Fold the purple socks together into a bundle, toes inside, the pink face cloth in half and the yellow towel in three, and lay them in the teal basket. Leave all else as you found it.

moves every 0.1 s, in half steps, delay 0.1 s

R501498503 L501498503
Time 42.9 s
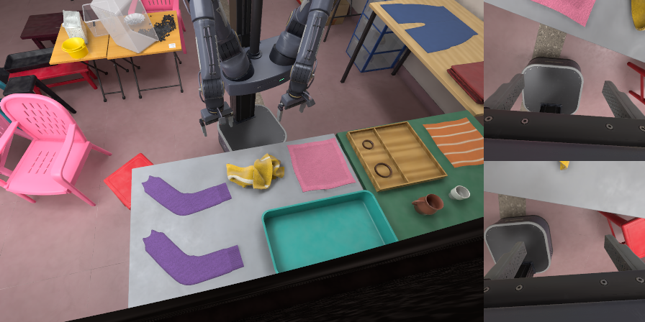C560 R472703408500600500411500455110e463590463 L554706432500600500411500455110e574600491

B502498499
B507492496
B514483492
B520475488
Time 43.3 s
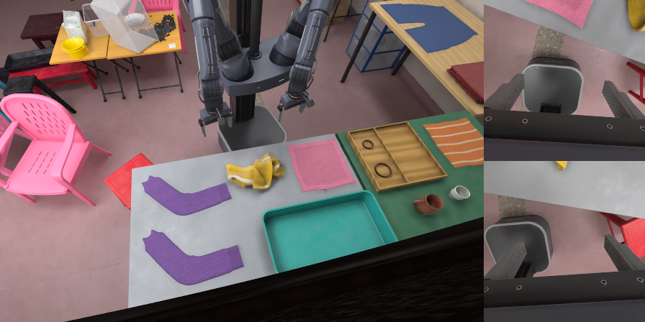C560 R470703405500600500410500456110e461590460 L551706428500600500410500456110e571600487

B527467484
B532460481
B537454478
B540450476
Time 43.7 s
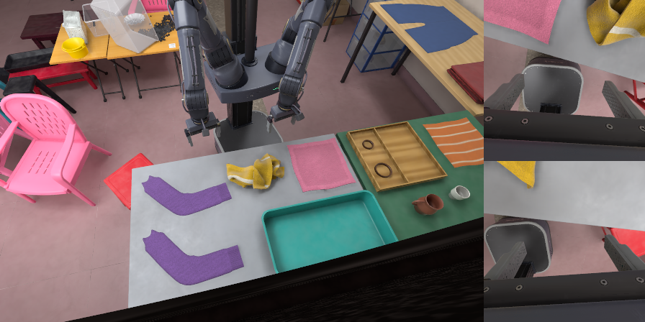C560 R455703389500600500408500461110e449590445 L537706408500600500408500461110e560600466

B543446475
B545444474
B545443473
B544445474
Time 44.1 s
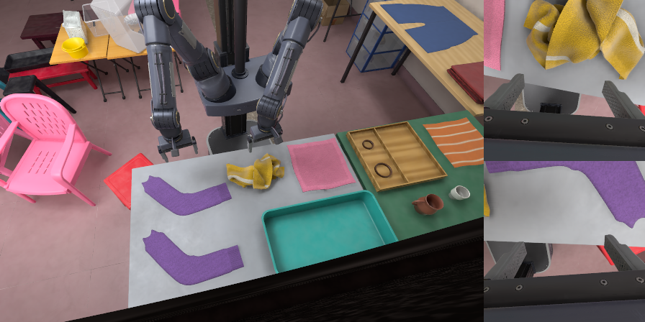C560 R431703368500600500405500468110e429590424 L515706381500600500405500468110e543600437

B542448475
B539452477
B535456479
B532461482
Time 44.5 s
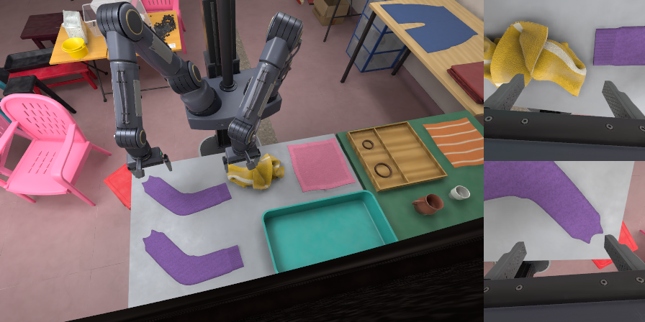C560 R409703351500600500403500474110e411590408 L493706358500600500403500474110e525600412

B526468485
B519477489
B512485493
hold
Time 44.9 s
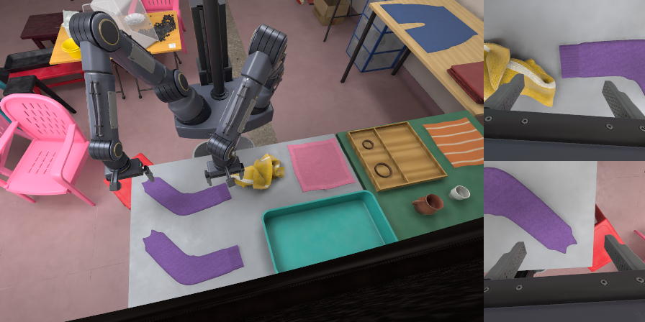C560 R397703342500600500403500477110e401590399 L482706347500600500403500477110e515599400

hold
hold
hold
hold
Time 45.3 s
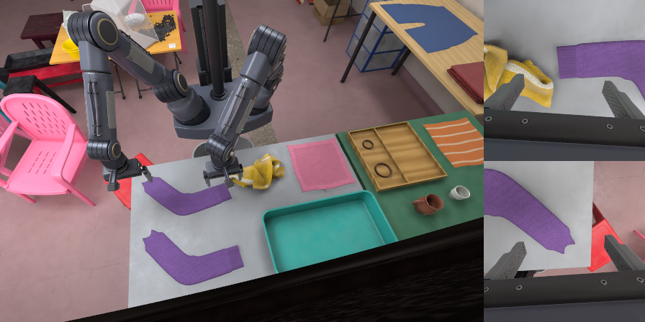C560 R397703343500600500403500477110e401590399 L482706347500600500403500477110e515600400

hold
hold
hold
R506498485500510500492 L509500473500500500492
R511500465500522500479 L514500442500498500479
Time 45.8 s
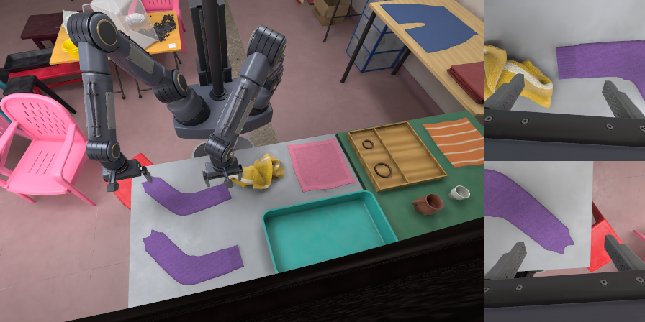C560 R397703342500600500402500478110e401590398 L481706346500600500403500477110e515601399

R518504444500534500500 L522502414
R521508437500540500473 L524504402500498500465
R522512432499542502500 L527506395
R522516431499544502485 L527510392497498501463
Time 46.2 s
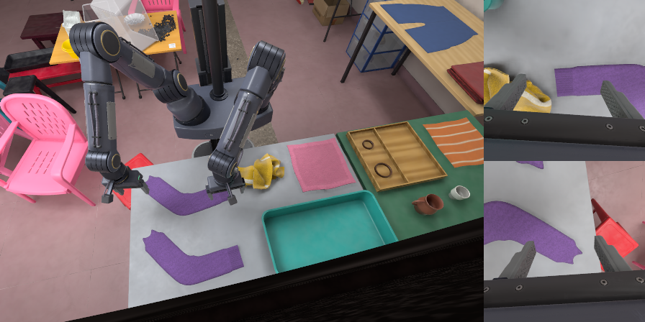C560 R400705330500600500400500502075e405595387 L486706328500600501403500476090e515612388

R523518429498546499500 L526512394497496501500
R523524429498546499494 L525516396496496500485
R521530434500542500500 L525522400482498495500
R519538442499538502496 L523530408466498491494
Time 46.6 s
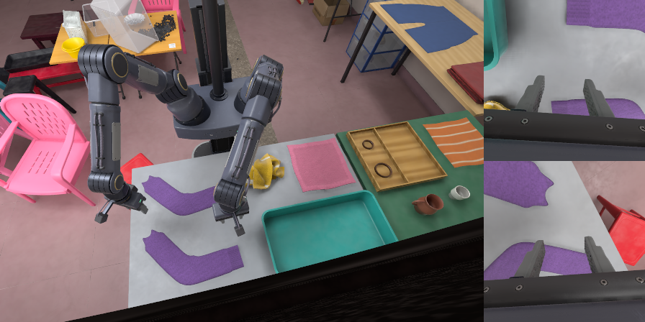C560 R405710315500600500406500534055e411603375 L491710306500600499403500474053e513630378

R516546447497534501500 L519540415456498489500
R516552452498532499497 L517548423456498489497
R513550457500528500500 L513548435463498490500
R510542467500522500500 L511538449471498492500
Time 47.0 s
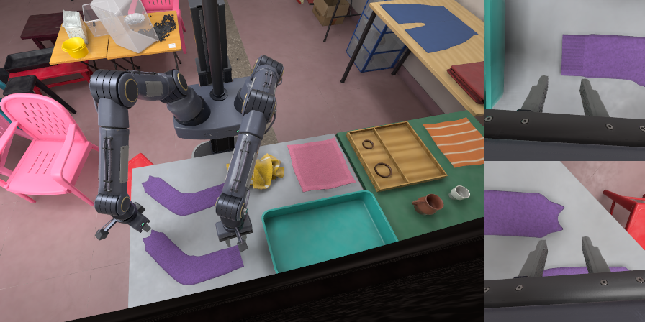C560 R408720304500600500417500556048e416613364 L495719289508596473404500473044e509636376

R507524483 L506520471481500497500
R502508496497504501500
L502496501
L501498503498500499500
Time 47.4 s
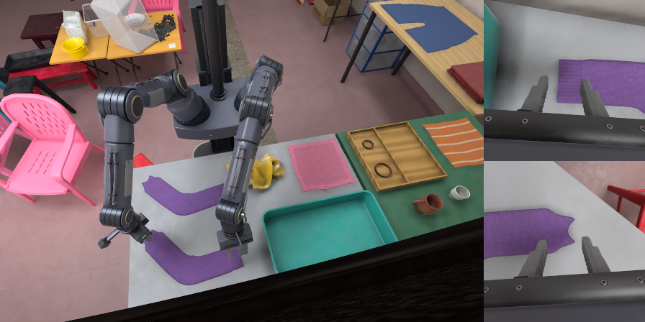C560 R409724301500600500422500562048e417616362 L496723283510592463404500472044e508638375

hold
L501498503
hold
hold
R503496504 L503496504
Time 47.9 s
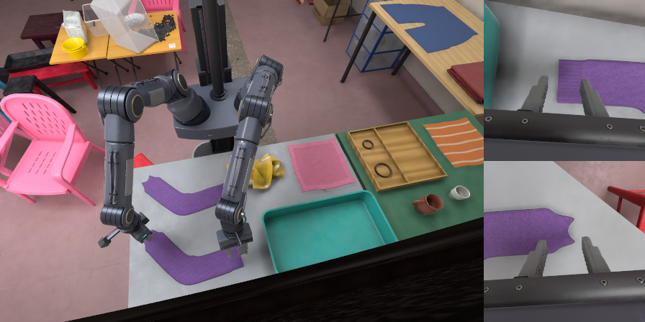C560 R409724301500600500422500562048e417616362 L496723283511592462404500472044e508638375

R503494504 L504496505
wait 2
L501498503
hold
R502508501 L501508503
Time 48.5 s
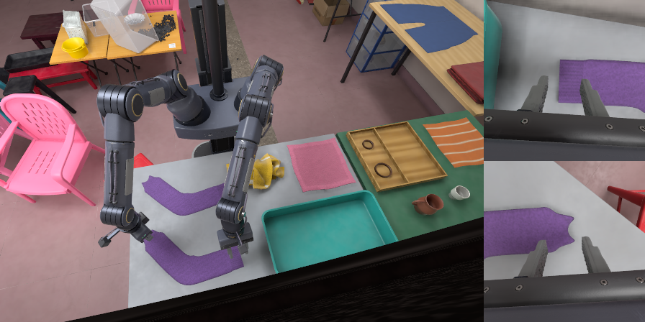C560 R409724301500600500422500562048e417616362 L496723283511592462404500472044e508637376

R502530501 L501528503498500499500
R502548501 L502546501496500500500
R502552501 L502552501494500499500
R502544501500500500500 L504546502
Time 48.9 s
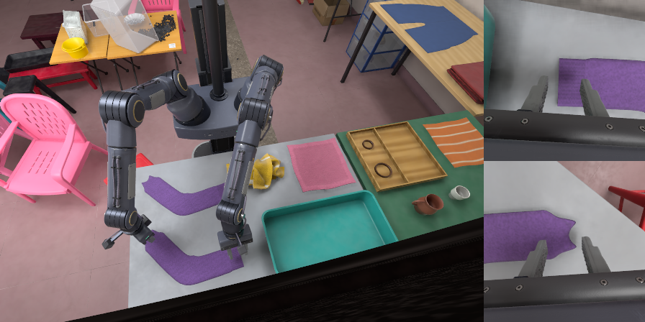C560 R409732300500600500422500562048e417621359 L496731283511591460404500472044e507641375

R501536503 L501538503
R499524502 L501524503
R501512503 L501512503
R501506503
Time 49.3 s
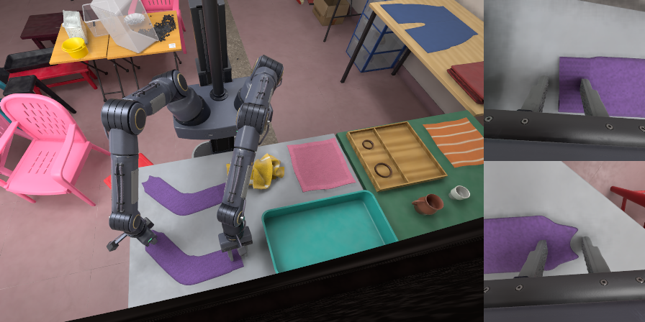C560 R409737300500600499422500562048e417624357 L496736283511591459404500472044e506645374

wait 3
R501502503 L501504503
R501500503502500501492 L500502504501500498492
R505500498 L496500503
R511500497502500501483 L490500502501500498484
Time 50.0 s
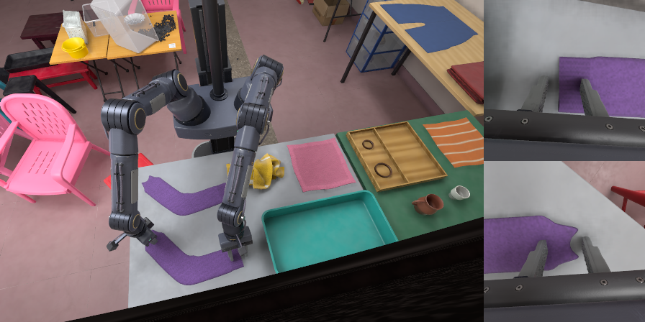C560 R409737300501600500421501562048e417625357 L496736283511590459404500472044e506645374

R514500494 L487502500
R512500495499500502487 L488502501500500500492
R513500493 L488502501
R514500494500500500490 L488502501502500501490
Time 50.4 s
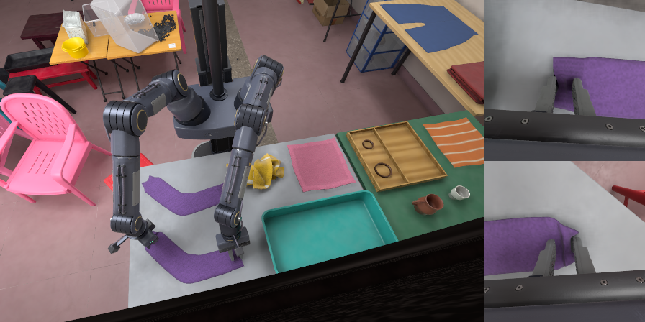C560 R411737298500600499422501562022e418625356 L494736282512590459404500472021e505647374

R515500492 L487502500502500501490
R513500493502500501500 L489502499
L491502500
R506500501 L496502503
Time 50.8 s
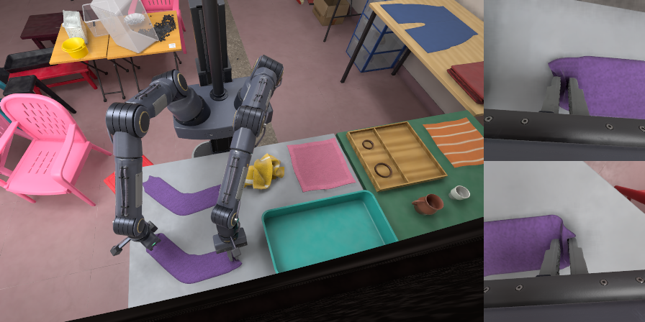C560 R413737297500600500422500562012e420626356 L491736282511591459404500472011e504648374

hold
R503500504500500500494 L500500504500500500495
R503500504500500500494 L501502503500500500495
R503500504500500500494 L503502504500500500495
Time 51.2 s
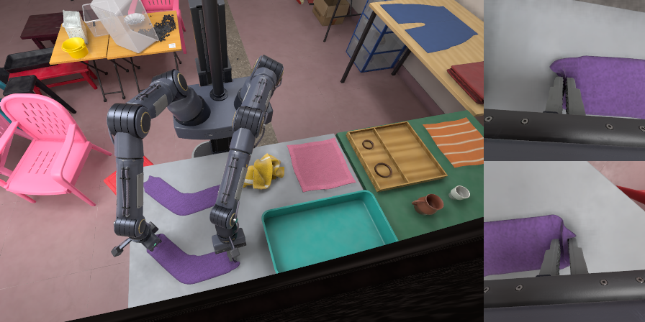C560 R414737296500600500422500562012e420627356 L491736282511591459404500472003e503649374

hold
R501500503500500500495
hold
hold
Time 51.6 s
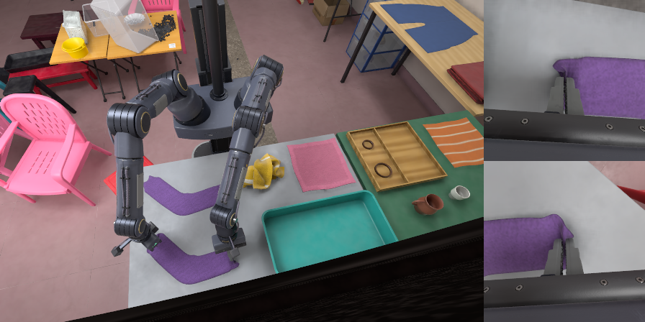C560 R414737296500600500422501562004e420627356 L491736282511590459404500472002e503649374

hold
R501500503500500500490
hold
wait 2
R497472510 L499474511506500505500
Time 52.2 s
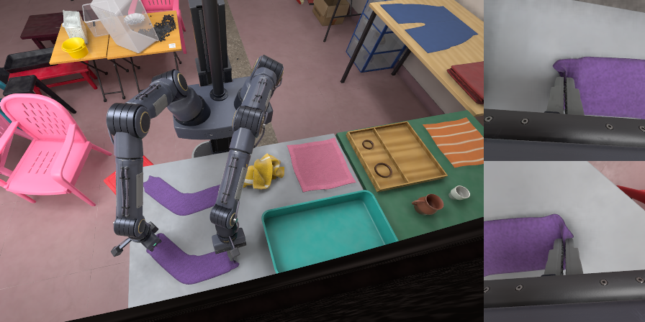C560 R414737296501600499422501562003e420627356 L491736282511590459404500472002e503649374

R494442515 L495448518511502513500
R493418523 L493422526515502519500
R488416532 L488420537517502520500
R480414544502498501500 L481416549520502517500
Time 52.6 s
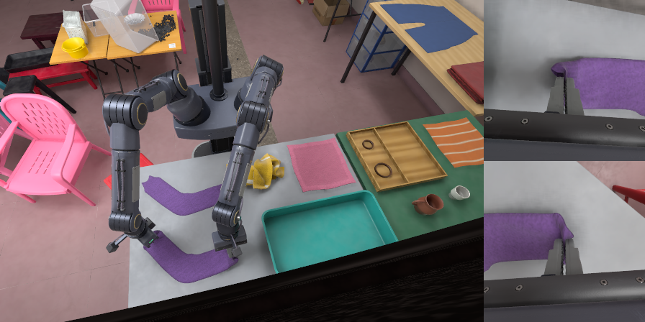C560 R413726299500600499422501562003e418616362 L490726285503594466404493473002e510638375

R471418555502496501500 L477422562525500513500
R465426567502494501500 L471428577527496505500
R460434581500494500500 L464436592528494499500
R457448588500494500500 L458448602525494495500
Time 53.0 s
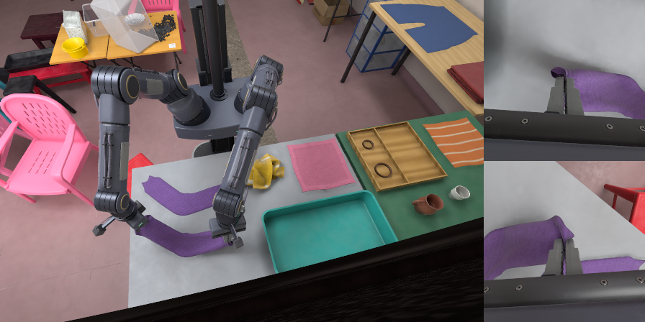C560 R406710311500600500420500560003e413602375 L484710298496598482405491470002e510626380

R456460590500494500500 L458460602523494494500
R461474579502496501500 L462472591520496497500
R470484563502496501500 L469484572515496497500
R482492538 L483492545510498498500
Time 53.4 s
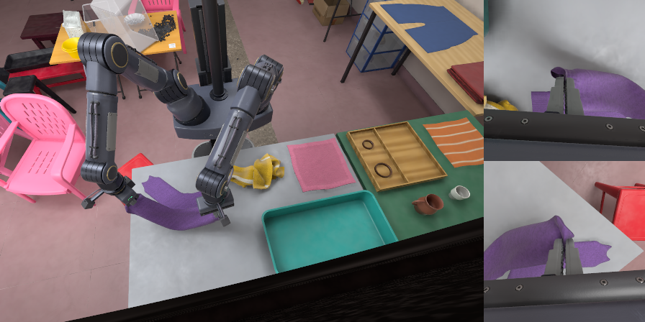C560 R398703328500600500418501557003e408593388 L476703317499600497406498466002e507616386

hold
hold
hold
hold
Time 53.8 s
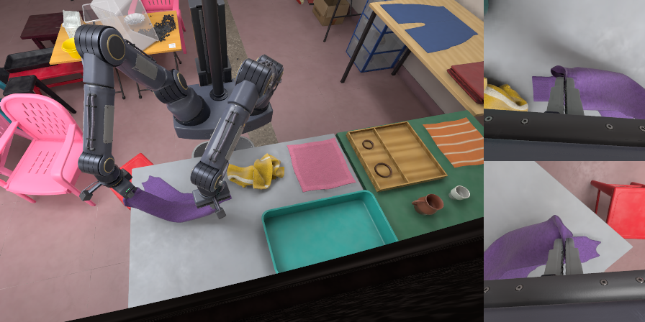C560 R396703331500600500417500556003e407593389 L474703321500600500406500466002e506616387

hold
L499498502
hold
hold
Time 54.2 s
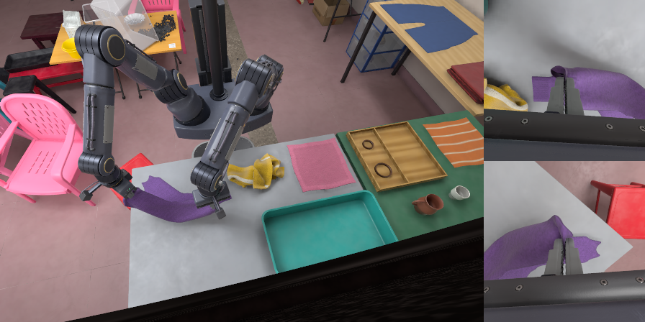C560 R396702331500600500417500556003e407593389 L474703321500600500406500466002e506616387

hold
hold
hold
R504510527 L504510527
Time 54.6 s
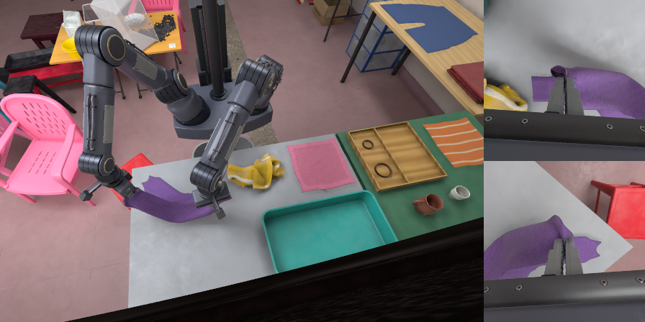C560 R396702331500600500417500556003e407593389 L474703321500600500406500466002e506616387

R507524551 L506524553
R510538568 L510538573500498500500
R509546570 L512548572
R509556565 L511558566
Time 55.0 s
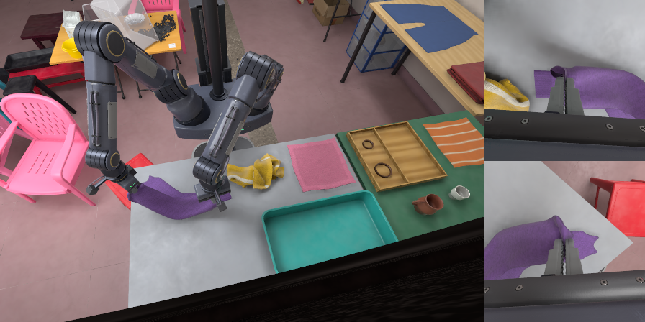C560 R397708340500600500417500556003e406591392 L475708331500600500406500465002e508610391

R509558556 L509560556
R507562547 L507562547
R507564539 L507564539
R506560532 L506560532
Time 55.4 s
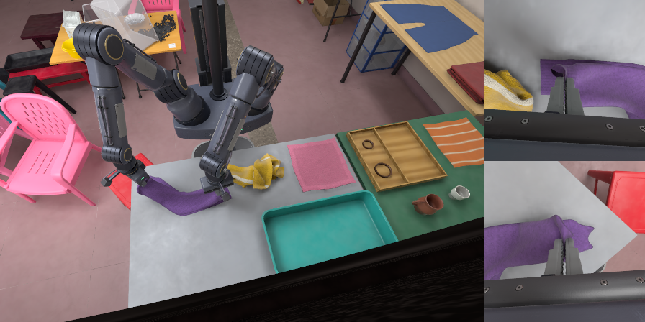C560 R399721351500600500417500556003e406594387 L477721342500600500406500465002e506610391

R505556525 L504556527
R503550520 L503550520
R503542513 L503542513
R503524508 L503526508
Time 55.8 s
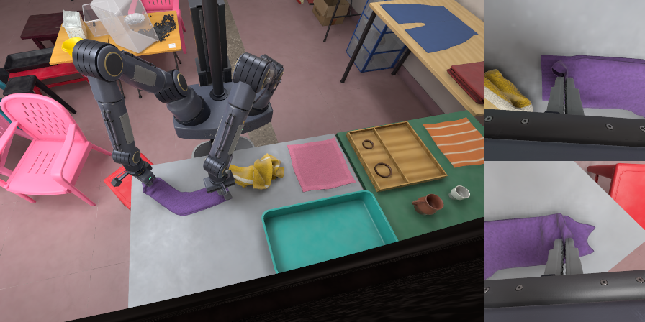C560 R399733355500600500417500556003e405600379 L477733346500600500406500465002e504615388

R502508505
hold
hold
hold
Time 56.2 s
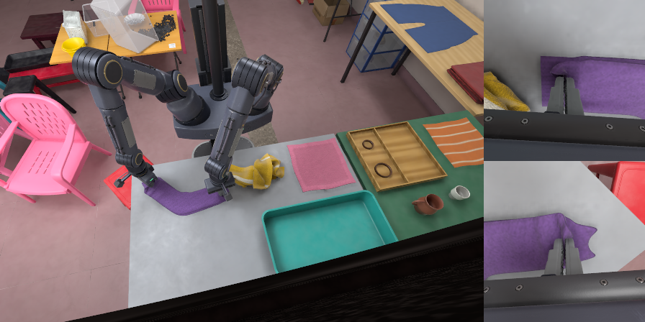C560 R399735356500600500417500556003e405601378 L477735347500600500406500465002e504615388

R497494505498500499510 L505496503499500502510
R493492510498500499515 L510492507498500504515
R491492513497500496500 L513490509498500504500
R492492512497498496526 L511492510498500504525
R490492511497500496500 L512494508498500504500
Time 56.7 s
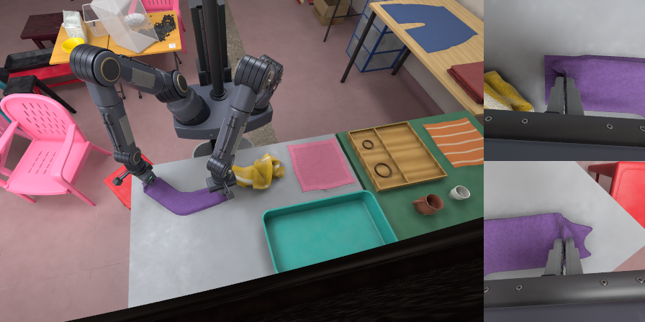C560 R398734358502600499417502556017e401600381 L479734348498600499406498465011e506613389

R492494512497500496521 L512496508497500505524
R493496514497500496500 L512496508499500506500
R491496513496500495516 L509496509499500506515
R494500508497500494500 L507502508497500505500
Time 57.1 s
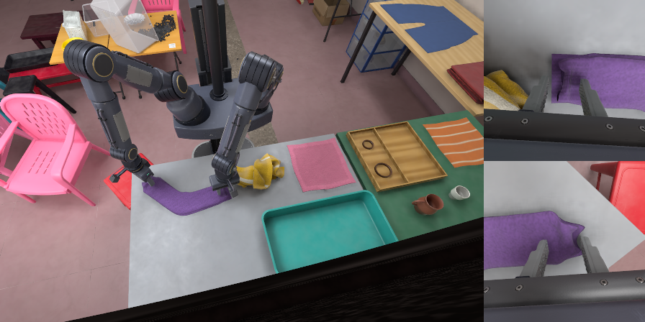C560 R396733360505600497417506556052e396600385 L481733349494600498406494465049e510611389

R497508505497500494500 L506510505497500505500
R501518503 L504518505
R503522504498500499491 L502522501499500502491
R505516498 L496516500
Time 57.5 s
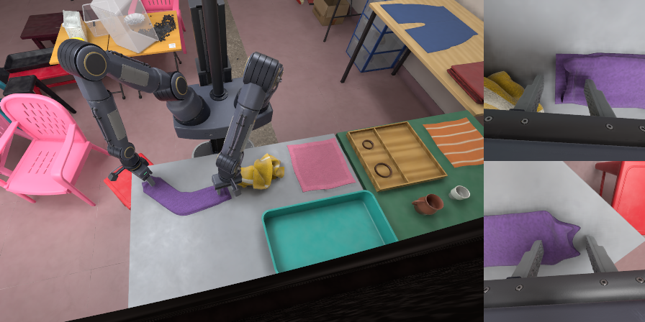C560 R395735361508600495418509556060e393601385 L482735350492600497407491465056e512612388

R510504494500500500482 L490504497499500502483
R515502492 L487502495
R515502492500500500490 L487502495500500500491
R515500492 L484502496
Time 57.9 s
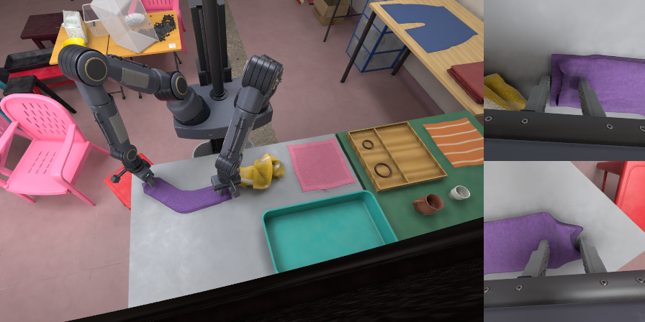C560 R397737359508600495418509556035e394603382 L480737349491600497407491465032e510614387

R515500492498500499490 L486502497500500500491
R515500492 L488502498
R514500494500500500490 L489502499500500500490
R514500494 L488502498
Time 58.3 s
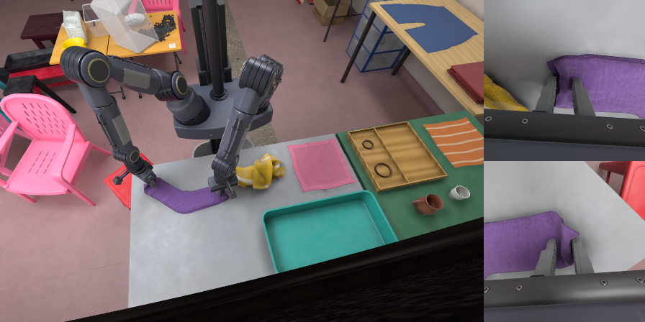C560 R399737358508600494418510556022e395603381 L477737348491600497407491465021e509615387

R512500495 L490502497
R508502497 L492502498
hold
hold
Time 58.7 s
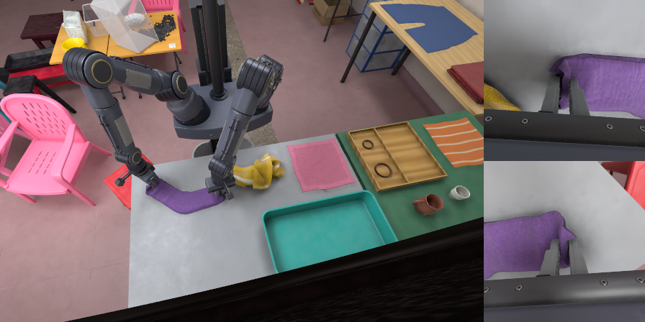C560 R402737356508600495417510556012e397603380 L475737347491600497407490465012e507616387

R502500501500500500494 L501502503500500500494
R502500501500500500494 L501502503500500500494
R502502501500500500494 L501502503500500500494
hold
hold
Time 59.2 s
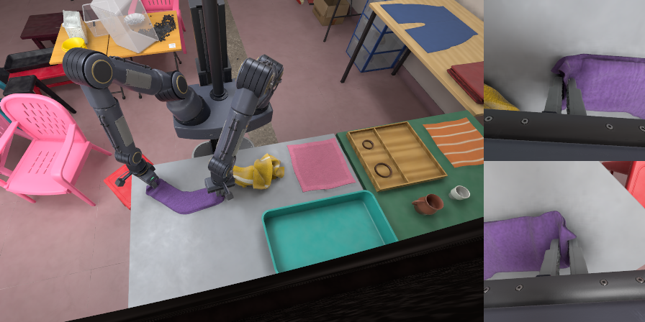C560 R402737356508600495417510556012e397603380 L474737347491600496407490465006e507615387

hold
hold
hold
hold
hold
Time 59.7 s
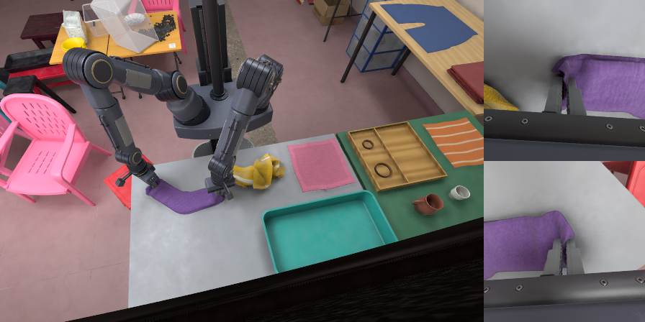C560 R402737356508599495417510556005e397603380 L474737347491600496407490465006e507615387

hold
R498502504499500502490
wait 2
R501502503
hold
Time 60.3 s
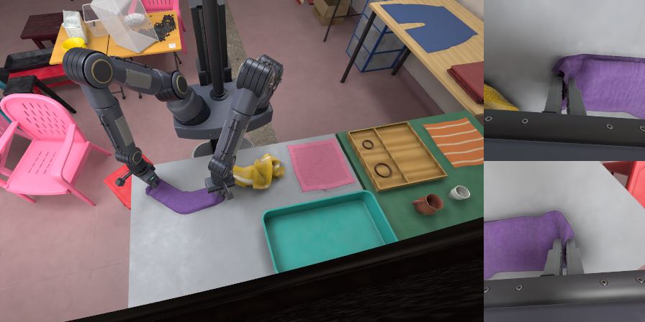C560 R402737356508599494417510555005e397603380 L474737347491600496407490465006e507615387

hold
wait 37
R509476496503496504500
R517450489505492507500
R532432478506486510500
